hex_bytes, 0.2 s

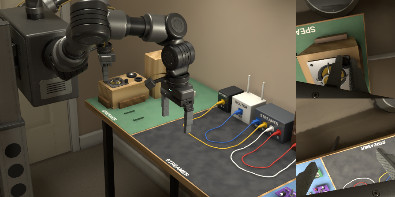R 85 710 1298, 0 100 0, -50 0 87, 110. L -185 868 1975, 0 100 0, -20 0 98, 14. Camera 1782, 0 44 90, 100 0 0

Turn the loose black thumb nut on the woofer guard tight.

800800800800800800000800800800800800742C8E
